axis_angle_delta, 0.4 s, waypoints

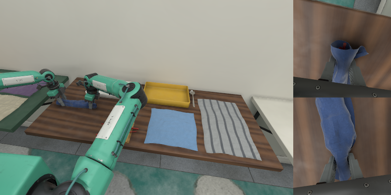R 689 -28 17, 1 20 -98, 100 -4 0, 26. L 695 163 17, -1 -21 -98, 100 -4 0, 28. Base. Camera -41 -431 698, 78 4 -62, 8 -100 4

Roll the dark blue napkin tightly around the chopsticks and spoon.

right position: 0.0 0.0 -0.1; rotation: 0.21 -0.95 0.22 0.1; gripper: 2.6
left position: 0.0 0.0 0.0; rotation: 0.59 -0.80 0.12 0.1; gripper: 2.8
